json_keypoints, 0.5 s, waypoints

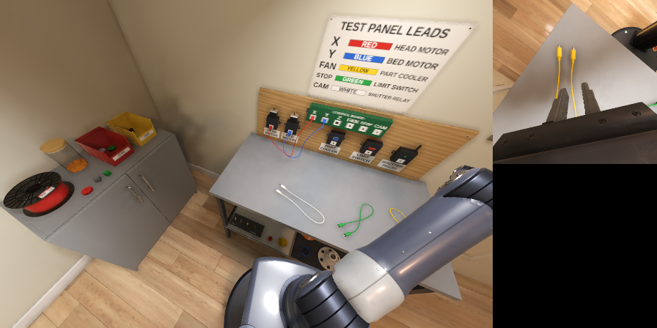R 420 -456 903, -33 -6 -94, -65 74 18, 26. Base. Camera 17 171 1537, 64 16 -75, 25 -97 0
{"arm": {"points": [459.5, -449.1, 1016.1, 434.4, -473.1, 899.0, 404.6, -439.3, 907.4]}, "base": [0.0, 0.0, 0.000]}

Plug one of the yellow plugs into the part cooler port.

{"arm": {"points": [425.9, -496.2, 971.7, 373.8, -545.2, 872.7, 354.1, -503.9, 873.2]}, "base": [0.1, 0.0, 0.000]}
